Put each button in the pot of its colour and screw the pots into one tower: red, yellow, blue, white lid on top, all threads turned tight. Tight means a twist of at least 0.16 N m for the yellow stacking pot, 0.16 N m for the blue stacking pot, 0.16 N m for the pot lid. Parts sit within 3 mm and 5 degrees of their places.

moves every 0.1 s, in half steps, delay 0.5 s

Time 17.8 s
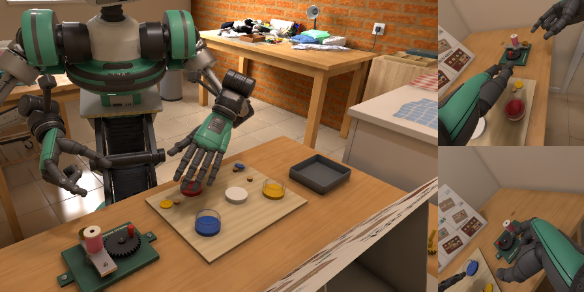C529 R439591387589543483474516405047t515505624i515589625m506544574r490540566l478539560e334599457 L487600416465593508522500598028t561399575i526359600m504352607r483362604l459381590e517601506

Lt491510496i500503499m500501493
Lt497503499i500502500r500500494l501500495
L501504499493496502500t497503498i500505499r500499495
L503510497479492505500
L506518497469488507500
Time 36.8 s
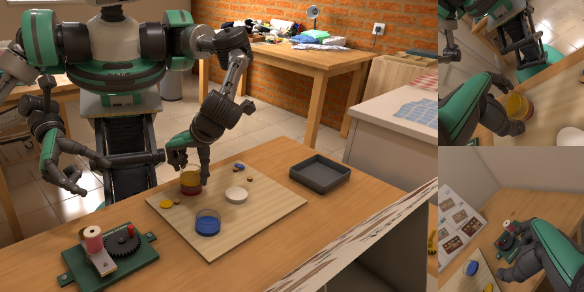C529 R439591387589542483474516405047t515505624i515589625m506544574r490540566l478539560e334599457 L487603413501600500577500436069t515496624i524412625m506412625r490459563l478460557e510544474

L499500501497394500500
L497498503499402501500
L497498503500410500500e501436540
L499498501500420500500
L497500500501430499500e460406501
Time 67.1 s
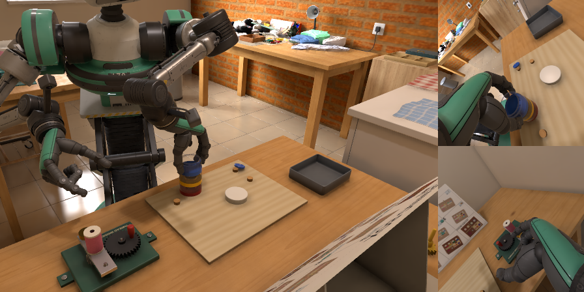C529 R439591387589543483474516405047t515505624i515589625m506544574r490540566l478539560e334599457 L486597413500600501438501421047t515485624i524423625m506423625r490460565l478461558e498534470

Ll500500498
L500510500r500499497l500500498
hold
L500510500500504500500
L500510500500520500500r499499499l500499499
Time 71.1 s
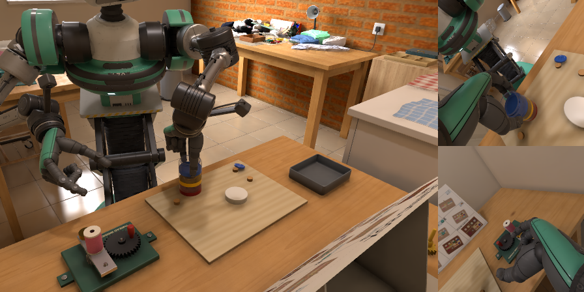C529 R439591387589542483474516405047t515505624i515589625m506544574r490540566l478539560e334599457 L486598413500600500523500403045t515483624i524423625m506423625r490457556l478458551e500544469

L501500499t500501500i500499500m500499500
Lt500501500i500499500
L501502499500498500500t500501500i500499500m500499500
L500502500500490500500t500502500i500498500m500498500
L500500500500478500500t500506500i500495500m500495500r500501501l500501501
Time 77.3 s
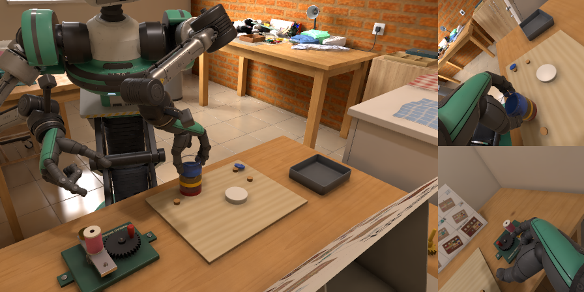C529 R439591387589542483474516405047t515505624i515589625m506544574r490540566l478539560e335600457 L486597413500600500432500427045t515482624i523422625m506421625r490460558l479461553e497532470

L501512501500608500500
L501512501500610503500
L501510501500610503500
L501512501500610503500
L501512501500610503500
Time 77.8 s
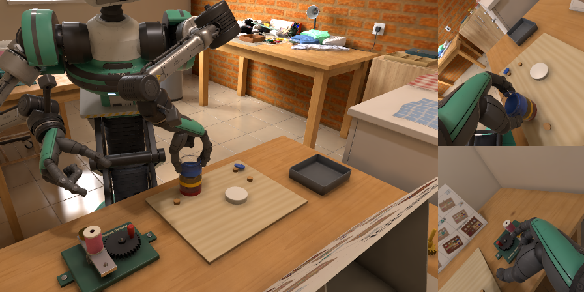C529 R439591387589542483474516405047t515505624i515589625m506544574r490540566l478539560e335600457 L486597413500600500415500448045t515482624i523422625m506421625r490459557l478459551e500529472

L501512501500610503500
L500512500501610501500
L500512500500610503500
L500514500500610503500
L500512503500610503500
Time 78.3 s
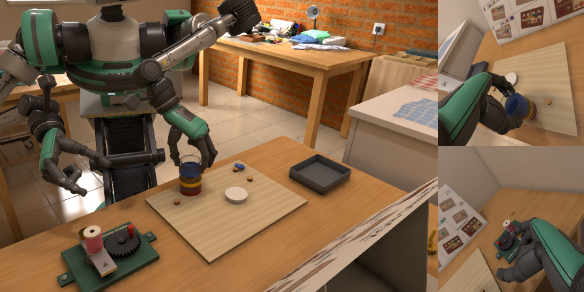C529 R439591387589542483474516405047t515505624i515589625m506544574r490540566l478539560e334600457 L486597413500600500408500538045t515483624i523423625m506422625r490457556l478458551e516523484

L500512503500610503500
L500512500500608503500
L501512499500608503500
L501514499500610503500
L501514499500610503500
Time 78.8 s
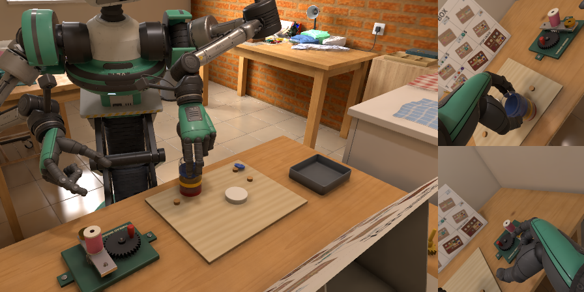C529 R439591387589542483474516405047t515505624i515589625m506544574r490540566l478539560e335600457 L486597413500600500478500598045t515483624i523423625m506422624r490457556l478458551e533529502

L501512499500610503500
L501514499500610503500
L500514497500612503500
L500514497501612501500t501463489i499517497m500516496
L500514497500610500500
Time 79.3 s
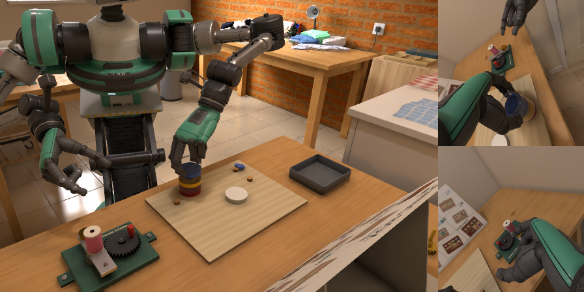C529 R439591387589542483474516405047t515505624i515589625m506544574r490540566l478539560e334600457 L486597413501600500566499575045t515483624i523423625m506422624r490457556l478458551e537540505

L500514497500610500500
L500512497500610500500
L499514499503610500500
L497514500503606500500
L497514500503588500500
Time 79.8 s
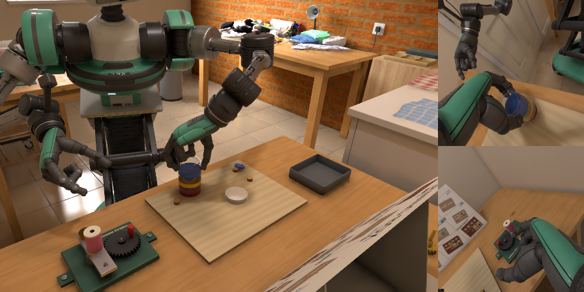C529 R439591387589543483473516405047t515505624i515589625m506544574r490540566l478539560e335600457 L486598413500600499599500489045t516483624i524423625m506422624r490457556l478458551e527549487

L500512500501566499500
L501512501500538500500
Lt503464489m499517496
hold
hold
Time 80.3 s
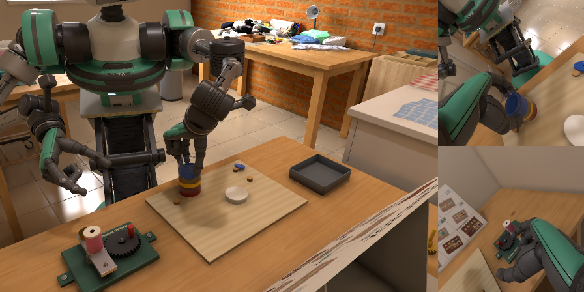C529 R439591387589543483474516405047t515505624i515589625m506544574r490540566l478539560e335600457 L486598413499600500549500413045t516483624i524423625m506422625r490457556l478458551e504549470

L500506500t501481496i499509499m500509498e487486493
L501500499t499500500i501500500m501500500e486482498
L501498499t500501500i500499500m500499500
L501500501t500501500i500499500m500499500
Lt500501500i500498500m500498500
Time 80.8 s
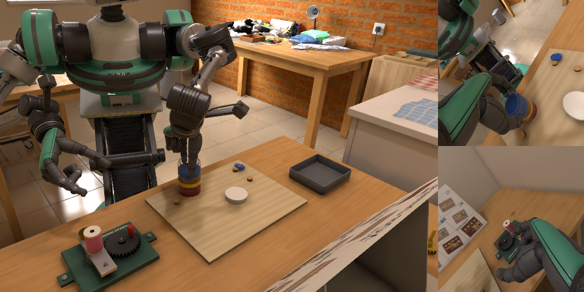C529 R439591387589542483474516405047t515505624i515589625m506544574r490540566l478539560e334600457 L486598413500600499520499402045t516483624i524423625m506422625r490457556l478458551e498543468

L500498500i500498500
L500492500500494500500t500508500i500493500m500493500r500501502l500501502
L500486500501486499500t500512500i500488500m500488500r500501504l500501503
L500472500501472499500t500516500i499485500m500484500r500503505l501502506
L500462500500460500500r500501506l500501504
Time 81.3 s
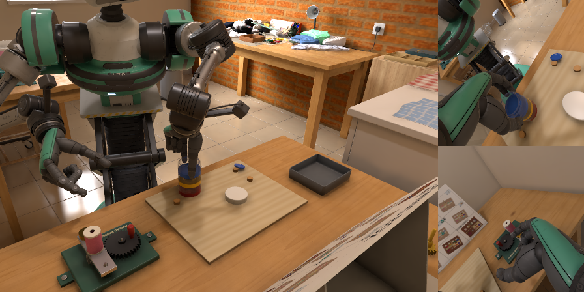C529 R439591387589542483474516405047t515505624i515589625m506544574r490540566l478539560e334599457 L486597413500600500520500402050t515486624i524421625m506420625r490457556l478458551e497540468

L501460501500458500500m500496500l500500502
L501468501500464500500t500501500i500499500r500500504l500500502
L499480501500478500500
hold
Lr500500501l501500501
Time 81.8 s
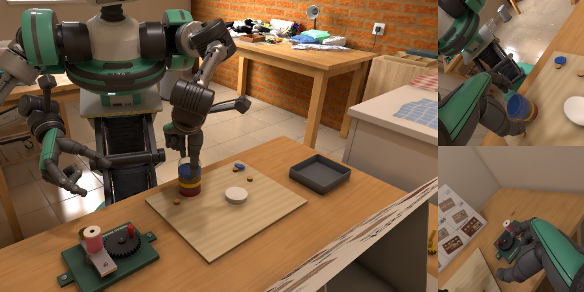C529 R439591387589542483474516405047t515505624i515589625m506544574r490540566l478539560e335599457 L486595413500600500530500404075t515498624i524408625m506407625r490459560l478460554e498539468

Ll501500501
hold
Lt500501500i499499500m500506500l500500501
Lt500504500i496496500m499525493
L500500500t500507499i494493499m499546473
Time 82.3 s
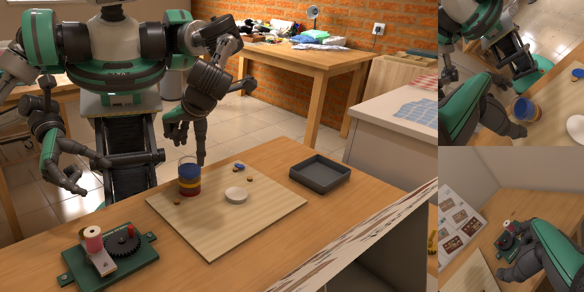C529 R439591387589542483474516405047t515505624i515589625m506544574r490540566l478539560e335599457 L486588413500600500553500415085t515503624i523403625m506403625r490460565l478460558e502537471

Lt500507499i493493499m500543457
Lt500505499m501525460l500501500
Lm501507481
Lm500502493
Lm500500496
L501500501500498500500t500497501i500503501
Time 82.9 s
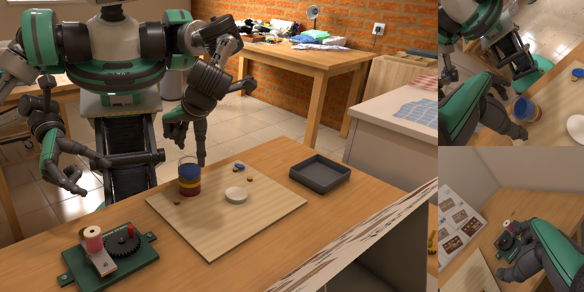C529 R439591387589542483474516405047t515505624i515589625m506544574r490540566l478539560e335599457 L486588413500600500552500415074t515509624i519397625m504442607r490460566l479460559e502537471

L507496507501484499500t500492501i500508501
L515494514503464497500t500489501i500512501
L525494520504444496500t500488501i500510500
L531500526507430496500t500490497i500506498
L533502529507418496500t500489491i500507490
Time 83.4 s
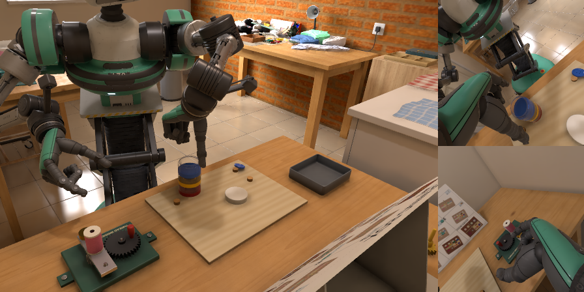C529 R439591387589542483474516405047t515505624i515589625m506544574r490540566l478539560e335599457 L486588413500600500553500415071t515512623i515396624m506456575r490460566l478461559e502537471

L532504530508412497500t501488483i501511482e592508581
L535504530508410497500t501491485i501510484
L535508530510410498500t500492492i500506493
L533506529511410500500i500503500m500500499r500500499
L533510529511410502500t500499499i500502499m501500500r499500500e554498597
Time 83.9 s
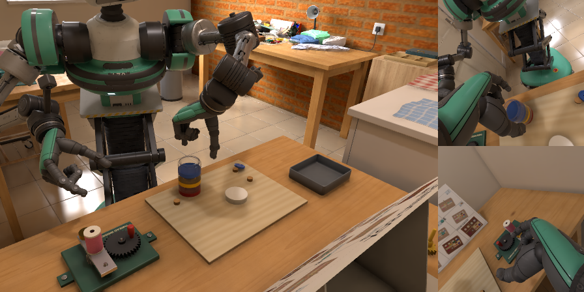C529 R439591387589542483474516405047t515505624i515589625m506544574r490540566l478539560e335599457 L491588417503600504583500444046t515495623i515411625m506456574r490460566l478461559e514535478

L535510530510410504500t500501500e548498600
L535512530509410505500t501491497i502510496m500500498r500500498l501499499e539506605
L535512530509410505500t500498499i500501500m499500500r501500500l501500500e530514602
L533512529507410507500t500496499i500503500m500500499e526526601
L532514530507410507500t500503500i499495501m500500501r500500501l500500501
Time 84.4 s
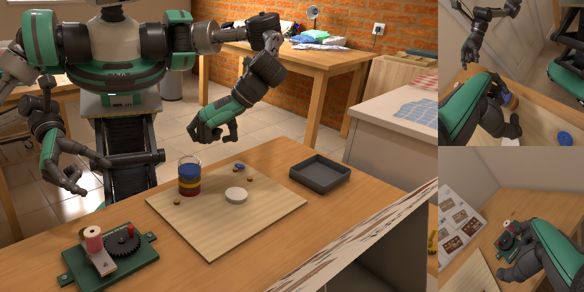C529 R439591387589542483474516405047t515505624i515589625m506544574r490540566l478539560e335600457 L500589425497599513598500521026t516482608i516425609m506456574r490460566l478461559e534537500

L532514530504412507500
L532516530503412508500
L532518530502410510500t500501501
L531520532502408510500
L529522530500410508500
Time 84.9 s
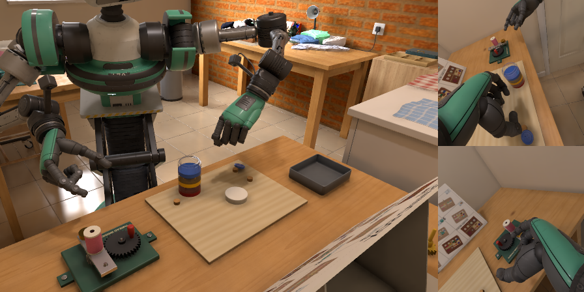C529 R439591387589543483474516405047t515505624i515589625m506544574r490540566l478539560e335600457 L508593432481598511554501584020t516478606i517429607m506456573r491460566l479461559e543539526

L526526527499414507500
L525528523499420507500
L519528518497434506500
L512526511497450503500
L504516504499470501500
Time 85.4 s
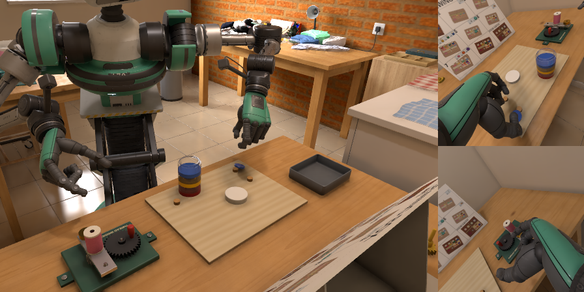C529 R439591387589542483474516405047t515505624i515589625m506544574r490540566l478539560e334600457 L516597439470595493478500597024t516480607i516426607m506456574r490460566l479461560e544551548

hold
L500500500
hold
L500502500
L493516493
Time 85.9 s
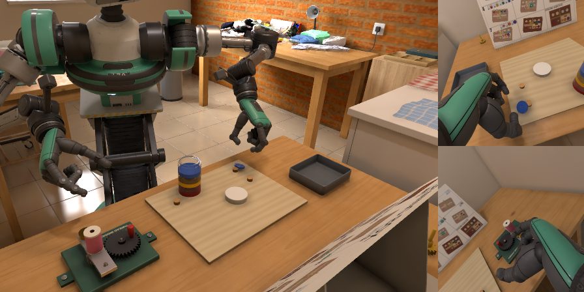C529 R439591387589543483474516405047t515505624i515589625m506544574r490540566l478539560e334600457 L521604443475593473428500569024t516480607i516426607m506456574r490460566l479461560e542555555

L485534483
L482542481501500499500
L485542483
L491536492
L497530497
L500518500
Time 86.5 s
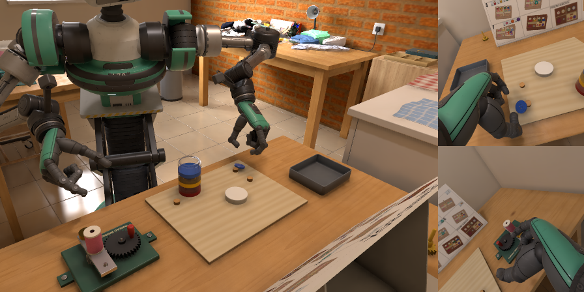C529 R439591387589543483474516405047t515505624i515589625m506544574r490540566l478539560e335600457 L520606442475593473426500568024t516480607i516426607m506456574r490460566l479461560e543554554

L501512501
hold
hold
hold
hold
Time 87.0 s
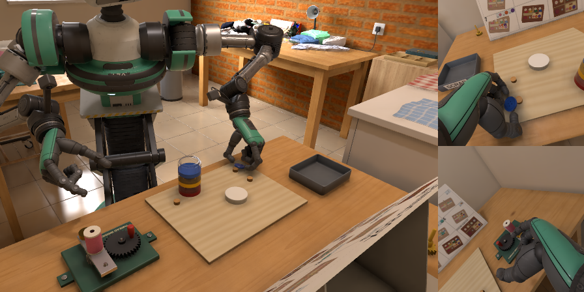C529 R439591387589543483474516405047t515505624i515589625m506544574r490540566l478539560e335600457 L518616439476593474427500568024t516480607i516426607m506456574r490460566l479461560e544552546

L500502500
Lt500500499
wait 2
Li500500501
Lt500497501i500504501
L499502501
Li501505500
Lt501496500i501505500
L500502500i501505500
Li500505500
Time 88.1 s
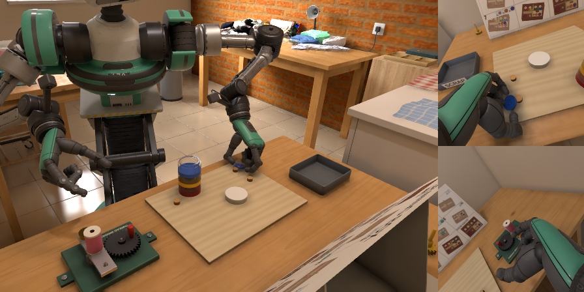C529 R439591387589543483474516405047t515505624i515589625m506544574r490540566l478539560e335600457 L518617439476593473427500568024t516480606i516426607m506456574r490460566l479461560e544552546

Lt500501500i499500500
Lt499499499i500502499m500500499r500500499l500500499
Lt500497499i501503499m500500497r500500497l500500497
Ll501500497
Lt500497500i501504499m500500497r500500497
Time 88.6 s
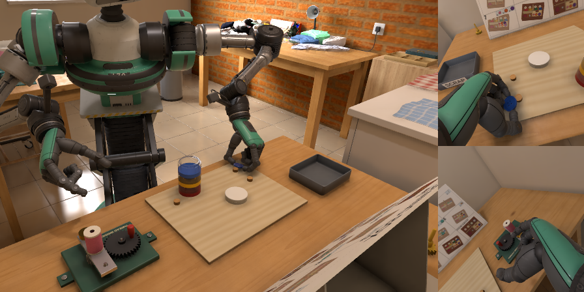C529 R439591387589542483474516405047t515505624i515589625m506544574r490540566l478539560e335600457 L517617440476593473427500568016t517476606i518433608m506456574r490460566l479461560e544552546

Li500505499m500500497r500500497l501499498
Lm500500497l500500498
Lm500500497r500500497l500500498
Lm500500497l500500498
L499496499503498500500
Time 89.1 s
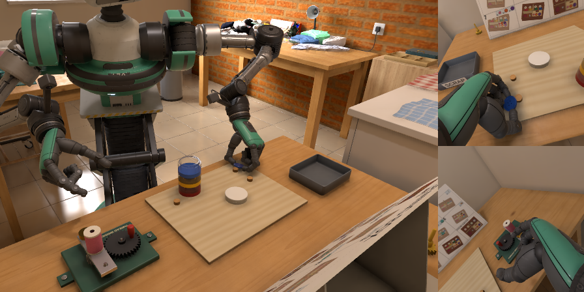C529 R439591387589542483474516405047t515505624i515589625m506544574r490540566l478539560e335600457 L518617439476593473426500568014t517475606i518434607m506456571r490460563l479461557e544552546

L499488499508492497500m500499498r500499498l500499499
L491472492513488493500l500499499
L477454481514488491500t499500499i500503499m501500500r499498500l500499500
L458442466514488491500m500501502e499462414
L443436452515488492500r500500502l500500501e489450389
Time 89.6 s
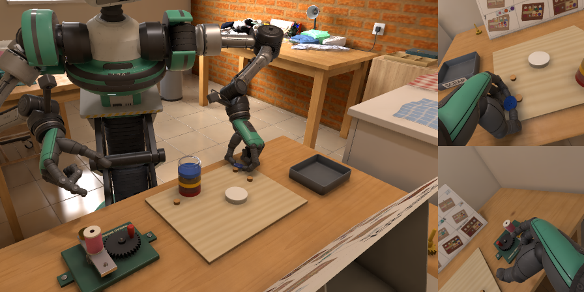C529 R439591387589542483474516405047t515505624i515589625m506544574r490540566l478539560e335600457 L518617439476593473427500568014t517474607i517434608m506456567r490460560l479460554e544552546

L433434443515488492500t500499499i501503499m500500502
L427432437515488492500t500498499l501501501
L426440441514488494500i501504498
L429448444514488494500t500498499m500500499r500499499
L442462454513488495500t500498499i500505498m500500498l500499499e441460411
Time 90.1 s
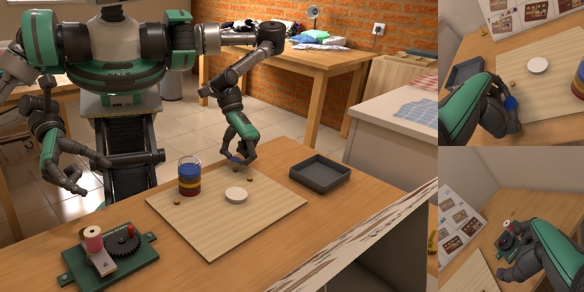C529 R439591387589543483474516405047t515505624i515589625m506544574r490540566l478539560e335600457 L515610437482596480421498562014t517475607i517434608m507456565r490458558l478459553e545546534

L456478465510490495500r500499498
L475490480506494497500m500500498l500499498
L488498492504498498500t500499499i501503499m500500499l500500499
Lm500500501r500500501l500501501
Lm500500502
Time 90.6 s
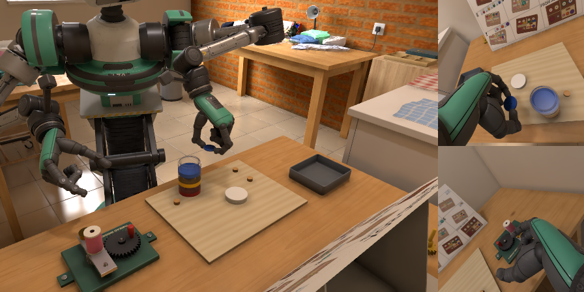C529 R439591387589543483473516405047t515505624i515589625m506544574r490540566l478539560e335600457 L496593422490599492414495551014t517474606i518434608m507456567r490459560l479460554e535533503

Li500503499m500500502r500501502
L498502496l501500501
L491508486
L488514481
L487518482
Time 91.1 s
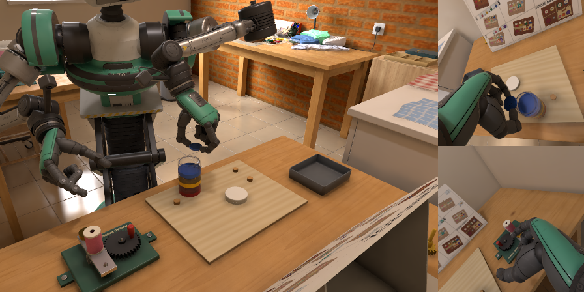C529 R439591387589543483474516405047t515505624i515589625m506544574r490540566l478539560e335600457 L489590417492600497412495546014t517474606i518434608m507456565r490458558l478459553e527529493

L490518488
L496516493
L498510496t499500500i500502500
L500504500t499500500i500501500
Lt500501500i500499500
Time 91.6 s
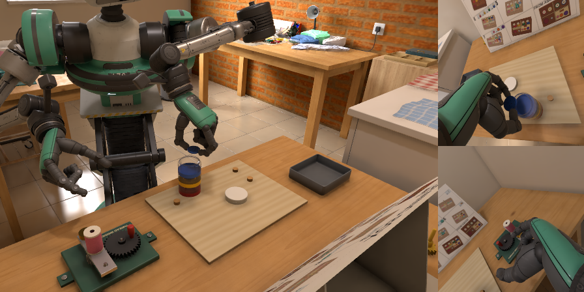C529 R439591387589543483474516405047t515505624i515589625m506544574r490540566l478539560e335600457 L488592414492600497412494546014t517474606i517434608m507456567r490459560l479460554e526530491

Lt500502500i500498500
Lt500503500i500497500
Lt500503500i500497499
Lt500503500i499496500
Lt500501500i499496500m500500501r500500501l500500501
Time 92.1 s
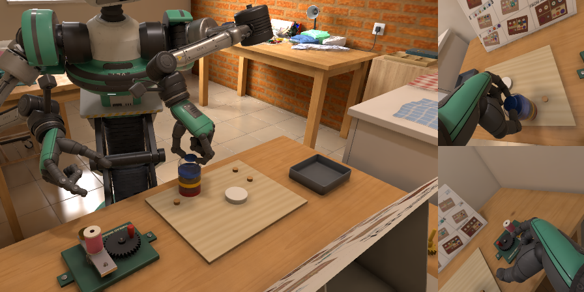C529 R439591387589543483474516405047t515505624i515589625m506544574r490540566l478539560e335600457 L487595412492600497412495546015t517475607i517434608m507456567r490459560l479460555e524531489

Lm500501504r500500502l500500502
hold
L500494500t499505500i500495499m500500504r500501503l500500502
L500484500t498509505i499491505m500500503r500501503
L499472501l500500502
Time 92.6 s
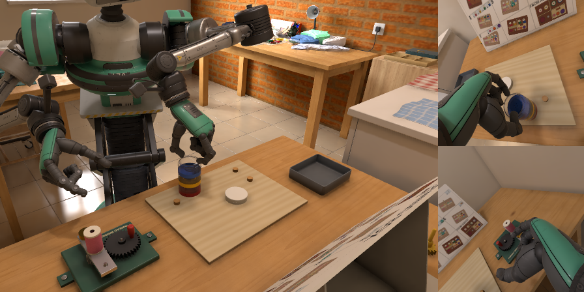C529 R439591387589543483474516405047t515505624i515589625m506544574r490540566l478539560e335600457 L487595413492600497412495546021t517479607i517430608m507456567r490459560l479460555e524531489

L494464503m500500502r500500502
L490464505
L489474506l500501501
L493486504
hold
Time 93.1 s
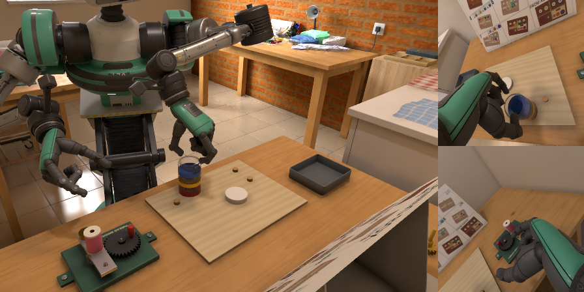C529 R439591387589543483474516405047t515505624i515589625m506544574r490540566l478539560e335600457 L487594412492600497412494546029t516483608i516422609m507457572r491460564l479460557e524531489

hold
hold
L499498501t504498501i500497501m500500501
Lt528484503i500482503m499501515r499501505l501500501
Lt549463495i504460498m497471545r498491535l500500516
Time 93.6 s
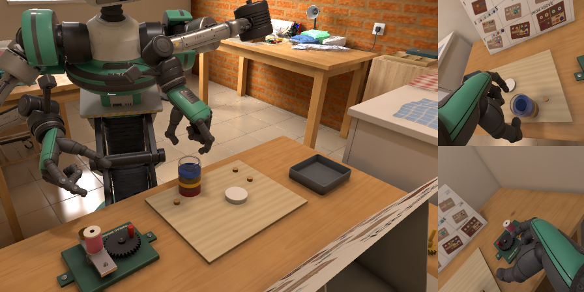C529 R439591387589542483474516405047t515505624i515589625m506544574r490540566l478539560e335600457 L485587414492600497412495546035t515488612i515418613m507457574r491460566l478460559e524528490

Lt550444480i507453490m497419543r494449554l492478541
Lt525435466i508461482m499399512r493405530l481436536
Lt495443465i508482488m501426485r495412499l479423510
Lt485465477i505492492m501468482l488444487
Lt491488491i501501501m500493495l498482490
Lt496505506i494522518m499520513r500507504l500496497
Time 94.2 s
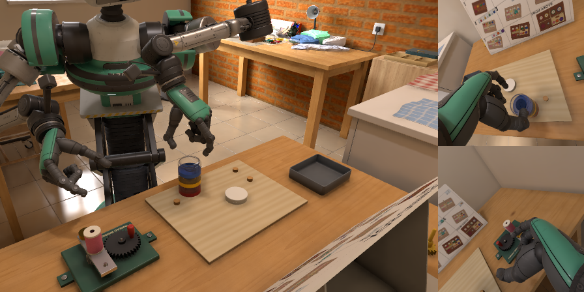C529 R439591387589542483474516405047t515505624i515589625m506544574r490540566l478539560e335600457 L485587414492600497412495546032t544473615i516397616m505455596r490461578l479462564e524528490

Lt492521514i491555529m499568516r502545516l503520511
Lt481534514i492579521m501596482r505586496l511556509
Lt469542502i498570506m503575454r506583459l517573479
Lt471536494i501537498m502533455r505547447l514553461
Lt480523495i501511498l509519463
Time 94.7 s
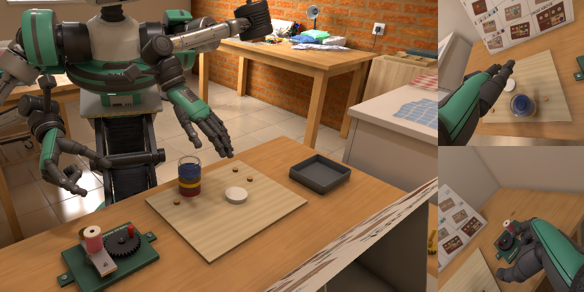C529 R439591387589543483474516405047t515505624i515589625m506544574r490540566l478539560e335600457 L485587414492600497412495546028t563399573i526359599m504352607r483362604l459383591e524528490

Lt491510496i500503499m500501493l503502483
Li500503499l501500493
L500504500496500493500t499501498
L501510501489498479500t498501498i500502499e487490490
L501516501485498469500e475484482
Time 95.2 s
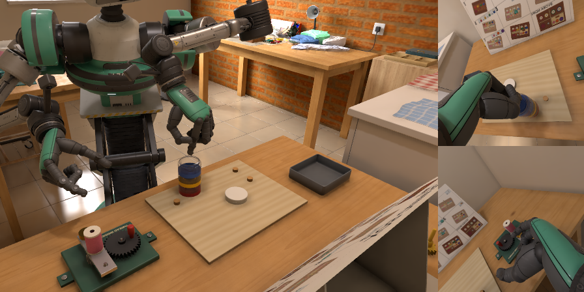C529 R439591387589542483474516405047t515505624i515589625m506544574r490540566l478539560e335600457 L485587414492600497412494546000t532444585i517448626m506455581r490459578l475459578e524528490

L499518501482498467500i500501500
L499522501486498474500
L501520501492498485500
L501522501497500494500
L501522501
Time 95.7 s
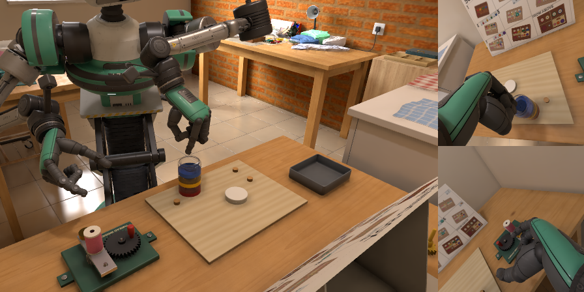C529 R439591387589543483474516405047t515505624i515589625m506544574r490540566l478539560e335600457 L485588413498600494411501546000t522455581i517451625m506456574r491460566l478461560e523528489

L499520501
L500512500
L500506500
hold
hold
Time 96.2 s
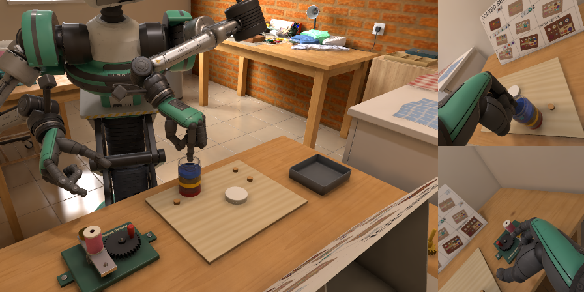C529 R439591387589542483474516405047t515505624i515589625m506544574r490540566l478539560e335600457 L486593413517597484413522544000t521455580i517452625m506456574r491460566l478461559e518527485

hold
hold
hold
L497502500
hold
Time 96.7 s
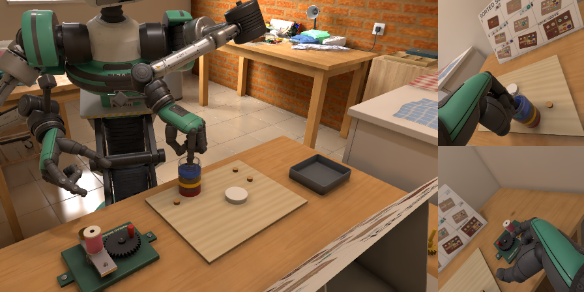C529 R439591387589542483474516405047t515505624i515589625m506544574r490540566l478539560e335600457 L486596413517597484413522544000t521455580i517452625m506456574r491460566l478461559e518529484

L496500499
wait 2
L500496500
L500490500
L500476500
L501464501
L501458501
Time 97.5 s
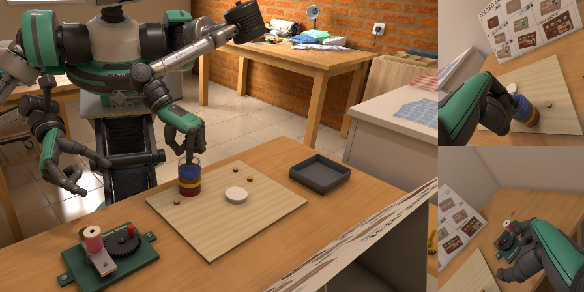C529 R439591387589543483474516405047t515505624i515589625m506544574r490540566l478539560e335600457 L485596413517597484413522544000t521455580i517452625m506456574r491460566l478461559e518529483

L500462500e499478510
L499476499e496484504
hold
L499500501
hold
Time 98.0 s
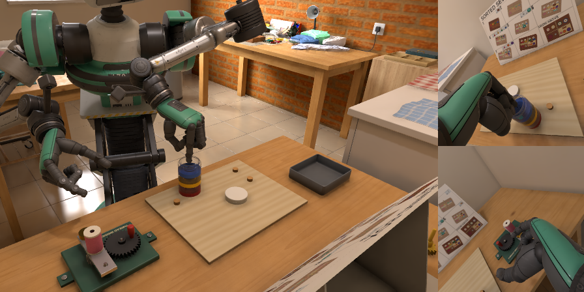C529 R439591387589542483474516405047t515505624i515589625m506544574r490540566l478539560e335600457 L485592413517597484413522544000t521455580i517452625m506456574r491460566l478461559e518527485

hold
Lt499500508i499491502m500500504
Lt498509529i500477504m499495522
Lt496533543i502456503m499472544
Lt495551533i504452499m501449543
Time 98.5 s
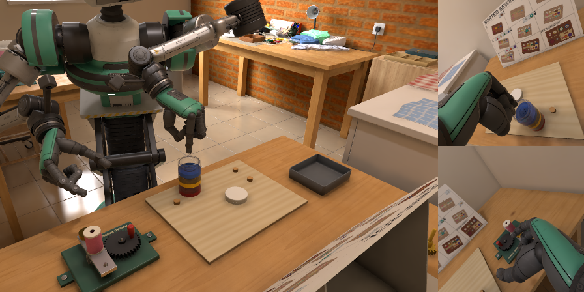C529 R439591387589543483474516405047t515505624i515589625m506544574r490540566l478539560e335600457 L485587413517597484413522544000t521455580i517452625m506456574r491460566l478461559e518524486

Lt497545514i503465496m501449526l501500500
Lt498527500i504483496
Lt499511498i504492498m501483500
hold
Lm500495499
R501500501 L503498500500498500500t500495501i500502500m500503499
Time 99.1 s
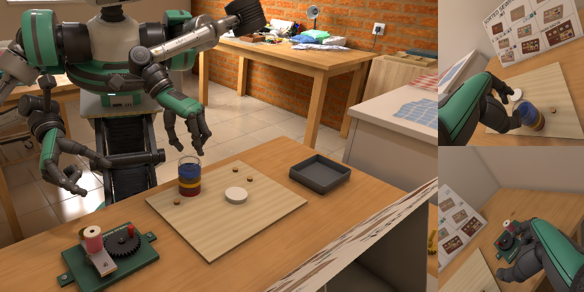C529 R439591387589542483474516405047t515505624i515589625m506544574r490540566l478539560e335600457 L485586413517597484413522544048t517485624i519413629m505431619r491460566l478461559e518524486

R512502511497496506500 L515496495503486503500t500490502i500508501m500509500
R526506522496494510500 L531494491504472507500t500485501i500510500m500513500
R544512535495492511500 L552494486506464508500m500513501
R558520546493492513500e537512493 L567494481506464508500t500493500i500503498m500505500
R567520555493492513500e542514493 L576500481506464508500i500500499m500504500
